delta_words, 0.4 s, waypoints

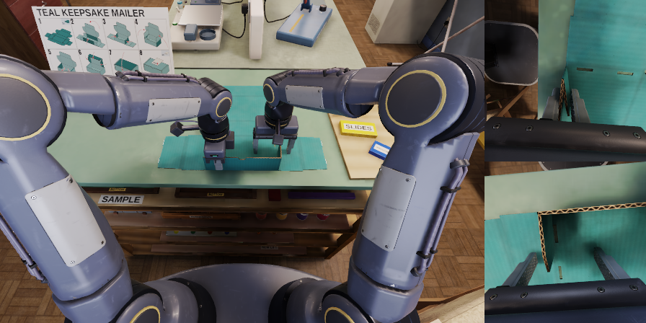R 91 562 447, 0 100 0, -100 0 0, 90. L -65 540 383, 0 100 0, 0 0 100, 16. Base. Head 0 54. Camera 577, 0 81 58, 100 0 0

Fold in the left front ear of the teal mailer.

R down 8 tipaway 0 open 1 L right 4 up 1 away 5 tipaway 0 open 17 B500500500
